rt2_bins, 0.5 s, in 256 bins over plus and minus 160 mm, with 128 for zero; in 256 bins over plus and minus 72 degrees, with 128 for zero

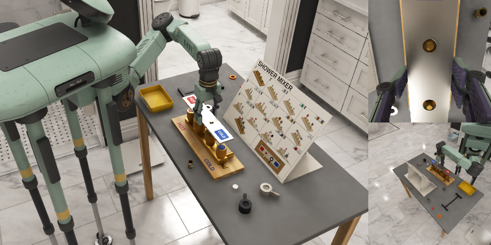R 436 -276 147, 0 0 -100, -94 33 0, 57. Base. Camera -396 -980 1022, 55 54 -64, 70 -71 0

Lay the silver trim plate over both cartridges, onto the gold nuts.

0 128 128 118 128 128 128 154 128 128 128
